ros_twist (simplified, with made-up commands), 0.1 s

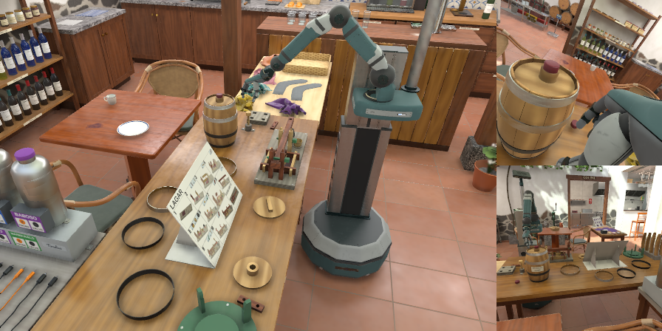R 30 -642 245, 24 -17 -96, -42 -91 5, 32, tips 16 14 124, 15 80 125, 7 43 74. Base. Camera 1781 -352 1049, -81 -13 -57, -17 99 0

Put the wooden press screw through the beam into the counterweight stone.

twist: {linear: {x: 0.000, y: 0.000, z: 0.000}, angular: {x: 0.00, y: 0.00, z: 0.00}}
gripper: {position: 0.032}
thumb: {thumb_x: 0.000, thumb_y: 0.000, thumb_z: 0.000}
index: {index_x: 0.000, index_y: 0.000, index_z: 0.000}
middle: {middle_x: 0.000, middle_y: 0.000, middle_z: 0.000}
cmd_vel: {linear: {x: 0.001, y: 0.000}, angular: {z: -0.15}}
